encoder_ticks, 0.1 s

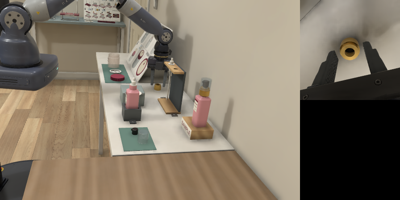R joints -15 67 57 0 57 -65, 627 147 31, 0 0 -100, 98 -18 0, 46. Torso joints 539. Base. Camera 533 -1089 464, 5 92 -39, 100 -1 9
1883,2806,2696,2045,2692,1307,46,539,0,0,2048

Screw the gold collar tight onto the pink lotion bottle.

1882,2818,2695,2045,2680,1308,46,539,0,0,2048
